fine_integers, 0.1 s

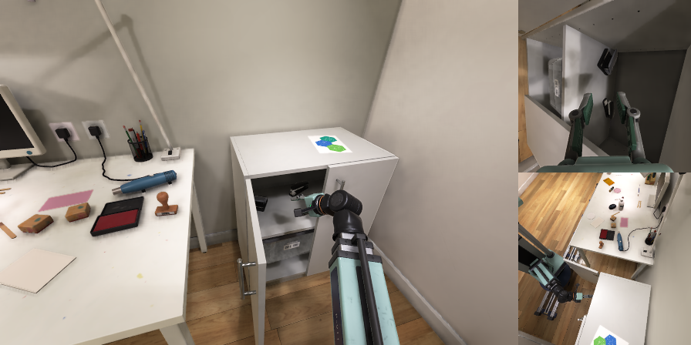R 649 45 211, 66 47 -58, 51 29 81, 40. Base. Head 2 31. Camera 45 173 722, 86 3 -52, 3 -100 0
64902,4474,21113,11993,21817,11512,3970,0,0,0,348,5414

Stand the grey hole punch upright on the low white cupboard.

67516,6966,15813,11882,20809,13030,3971,0,27,0,345,5414
